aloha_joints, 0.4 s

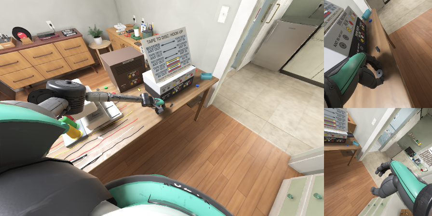R joints 93 113 -47 128 103 -80 20, 314 -398 544, 14 0 -99, 99 0 14, 44, tips 16 17 125, 24 76 125, 6 76 125, -10 40 66, -21 39 59. L joints 64 44 -101 75 46 -23 43, 545 217 15, 0 0 -100, -95 33 0, 27, tips 15 -25 124, 23 -67 125, 6 -67 125, -10 -40 66, -21 -39 59. Torso joints 332. Base. Head 20 48. Camera 93 27 644, 59 23 -77, 34 -94 -2
[1.122, 0.774, -1.763, 1.317, 0.802, -0.402, 0.744, 0.28, 0.015, -0.025, 0.124, 0.023, -0.067, 0.125, 0.006, -0.067, 0.125, -0.010, -0.040, 0.066, -0.021, -0.039, 0.059, 1.617, 1.979, -0.820, 2.239, 1.800, -1.402, 0.347, 0.45, 0.016, 0.017, 0.125, 0.024, 0.076, 0.125, 0.006, 0.076, 0.125, -0.010, 0.040, 0.066, -0.021, 0.039, 0.059, 0.332, 0.000, 0.000, 0.000, 0.349, 0.838]

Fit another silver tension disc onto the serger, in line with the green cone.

[1.122, 0.774, -1.764, 1.316, 0.803, -0.402, 0.743, 0.19, 0.015, -0.026, 0.124, 0.023, -0.059, 0.125, 0.006, -0.063, 0.125, -0.010, -0.040, 0.065, -0.021, -0.039, 0.059, 1.617, 1.979, -0.820, 2.239, 1.800, -1.402, 0.347, 0.46, 0.016, 0.017, 0.125, 0.024, 0.076, 0.125, 0.006, 0.076, 0.125, -0.010, 0.041, 0.065, -0.021, 0.039, 0.059, 0.332, 0.000, 0.000, 0.000, 0.349, 0.838]
